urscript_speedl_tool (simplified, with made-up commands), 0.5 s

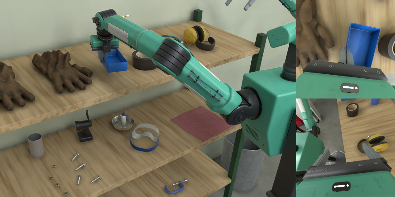R 450 458 1700, -58 68 -45, -56 7 82, 110. L -169 626 1382, -13 94 32, 93 1 36, 2. Camera 2085, 2 51 86, 100 -4 0

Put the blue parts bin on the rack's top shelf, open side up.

right: speedl(in_tool([0.000, 0.000, 0.000, 0.00, 0.00, 0.00]), a=5)
right: rq_move(0)
left: speedl(in_tool([-0.017, 0.001, 0.047, 0.00, 0.00, 0.00]), a=5)
left: rq_move(247)
